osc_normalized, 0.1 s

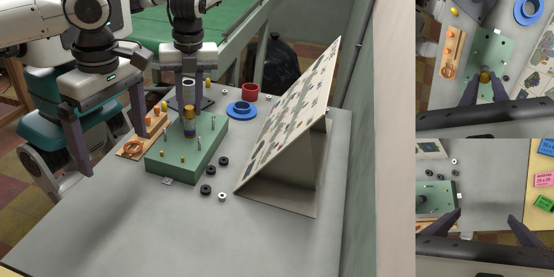R 439 -242 187, 0 0 -100, 0 -100 0, 128. L 427 16 131, 0 0 -100, 78 62 0, 31. Base. Camera 836 -555 577, -42 68 -61, 84 54 2

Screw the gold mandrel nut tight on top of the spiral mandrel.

[0.000, 0.000, 0.000, 0.000, 0.000, 0.000, -1.00, 0.000, 0.000, 0.000, 0.000, 0.000, 0.000, 0.28, 0.000, 0.000, 0.000]
